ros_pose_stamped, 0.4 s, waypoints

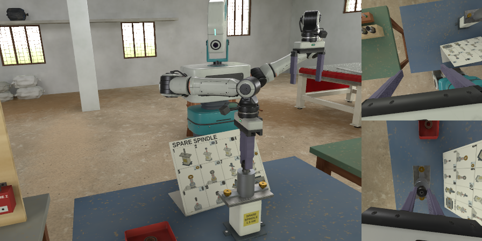R 587 -151 267, 0 0 -100, -98 18 0, 32. L 342 300 478, 0 0 -100, 0 -100 0, 128. Base. Camera 1348 -641 689, -91 31 -29, 33 94 -4
right_pose: {position: {x: 0.5872, y: -0.1512, z: 0.2665}, orientation: {x: -0.641, y: 0.767, z: 0.000, w: 0.000}}
right_gripper: {position: 0.0318}
left_pose: {position: {x: 0.3416, y: 0.3001, z: 0.4775}, orientation: {x: 1.000, y: 0.000, z: 0.000, w: 0.000}}
left_gripper: {position: 0.1280}
base: {forward: 0.0000, left: 0.0000, turn_left: 0.000}

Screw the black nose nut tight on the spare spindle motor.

right_pose: {position: {x: 0.5874, y: -0.1511, z: 0.2667}, orientation: {x: -0.643, y: 0.766, z: 0.000, w: 0.000}}
right_gripper: {position: 0.0441}
left_pose: {position: {x: 0.3419, y: 0.3003, z: 0.4773}, orientation: {x: 1.000, y: 0.000, z: 0.000, w: 0.000}}
base: {forward: -0.0002, left: 0.0000, turn_left: 0.000}
